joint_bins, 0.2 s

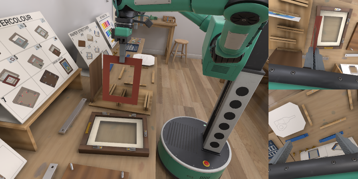R joints 114 14 -91 83 -68 98 -110, 578 9 1109, 0 0 -100, 0 100 0, 110. L joints -12 123 15 105 114 -87 34, 483 499 1069, -3 14 -99, -21 97 15, 2. Torso joints 545. Base. Camera 253 1063 1316, 24 -81 -54, -94 -33 7

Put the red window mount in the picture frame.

128 128 128 128 128 128 128 255 142 125 109 126 128 122 172 0 128 128 128 128
